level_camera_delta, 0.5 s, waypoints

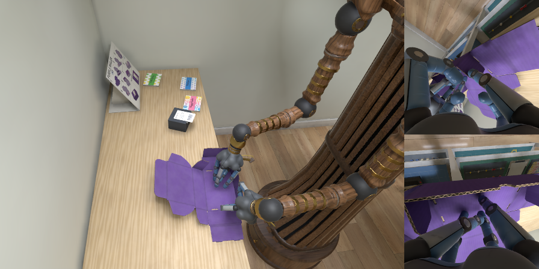R 148 1078 699, -23 93 -28, -59 -37 -72, 0, tips 0 27 161, 31 6 190, -1 36 190, -30 5 189. L 208 1033 538, -22 85 49, 9 51 -85, 16, tips 0 2 180, 35 0 132, 0 -34 132, -34 0 132. Base. Camera 1107, 3 73 68, 100 -5 0

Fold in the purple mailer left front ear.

R501510499501500498500t500501499i504497501m500497500r493493501 L507508558515500493497t500497498i500500500m500500500r500500500 B500500500
